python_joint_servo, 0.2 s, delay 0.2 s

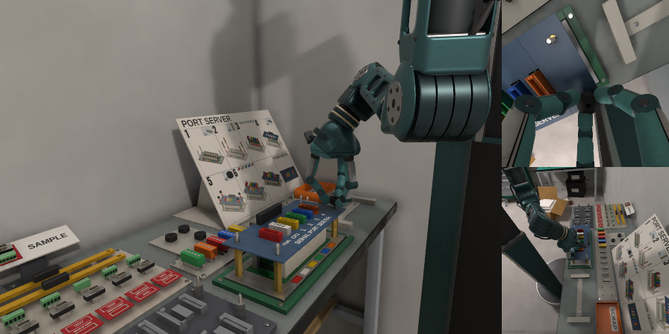R joints 117 -4 108 41 -101 97, 17 -274 100, -1 -1 -100, -90 44 0, 20, tips 0 -16 151, 18 10 152, -16 9 152. Torso joints 813. Base. Camera 415 270 320, -35 -91 -22, -93 37 -3
arm.servo_j([2.049, -0.076, 1.884, 0.709, -1.759, 1.701])
arm.gripper.move(0.020)
arm.move_thumb(0.000, -0.016, 0.151)
arm.move_index(0.018, 0.010, 0.152)
arm.move_middle(-0.016, 0.009, 0.152)
torso.move(0.813)
base.move(0.000, 0.000, 0.000)

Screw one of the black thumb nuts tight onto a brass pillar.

arm.servo_j([2.023, -0.142, 1.918, 0.631, -1.501, 1.976])
arm.gripper.move(0.007)
arm.move_thumb(0.000, -0.014, 0.151)
arm.move_index(0.017, 0.010, 0.152)
arm.move_middle(-0.015, 0.009, 0.152)
